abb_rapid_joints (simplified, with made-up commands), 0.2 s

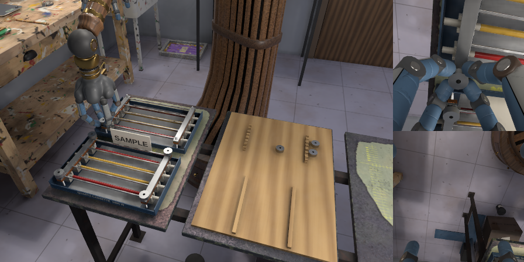R joints 84 65 -101 133 64 -100 -41, 462 -354 236, 0 0 -100, 0 100 0, 195, tips 0 -110 179, 109 0 179, 0 109 179, -109 0 179. L joints -35 80 120 67 -92 -59 -35, 776 174 67, -1 0 -100, -100 4 1, 21, tips 0 20 178, 20 1 178, 2 -20 178, -20 1 178. Torso joints 489. Camera 1050 1027 730, -48 -59 -65, -77 63 -1
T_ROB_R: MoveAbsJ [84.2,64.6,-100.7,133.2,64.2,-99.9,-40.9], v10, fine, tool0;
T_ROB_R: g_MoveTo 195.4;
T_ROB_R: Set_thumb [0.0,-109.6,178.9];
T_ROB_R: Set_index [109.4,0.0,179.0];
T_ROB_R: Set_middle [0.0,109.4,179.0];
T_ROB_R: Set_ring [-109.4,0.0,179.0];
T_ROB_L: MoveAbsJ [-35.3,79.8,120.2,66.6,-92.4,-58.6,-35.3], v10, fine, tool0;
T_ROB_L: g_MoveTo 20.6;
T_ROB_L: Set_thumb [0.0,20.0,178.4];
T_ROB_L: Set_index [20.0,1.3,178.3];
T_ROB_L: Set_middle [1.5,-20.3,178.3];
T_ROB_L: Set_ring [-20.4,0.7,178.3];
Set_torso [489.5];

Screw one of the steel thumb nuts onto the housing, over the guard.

T_ROB_R: MoveAbsJ [84.2,64.6,-100.7,133.1,64.1,-99.8,-40.9], v10, fine, tool0;
T_ROB_L: MoveAbsJ [-35.2,79.8,120.1,66.6,-92.1,-58.5,-59.2], v10, fine, tool0;
T_ROB_L: g_MoveTo 5.6;
T_ROB_L: Set_thumb [-1.0,8.0,172.4];
T_ROB_L: Set_index [3.6,0.4,169.2];
T_ROB_L: Set_middle [2.2,-4.2,169.3];
T_ROB_L: Set_ring [-3.6,-4.0,169.3];
